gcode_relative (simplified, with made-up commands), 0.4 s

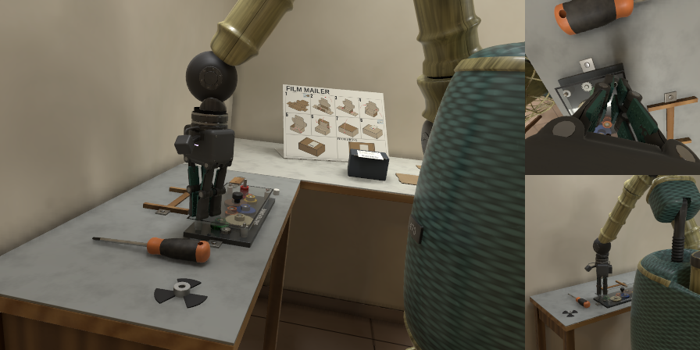R 552 -74 50, 0 0 -100, 80 -60 0, 8. Base. Camera 405 589 293, 7 -97 -25, -99 -9 9

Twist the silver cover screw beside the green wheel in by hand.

G91 G1 X-0.9 Y1.6 Z0.0 A0.0 B-0.1 C-8.3 S7.5
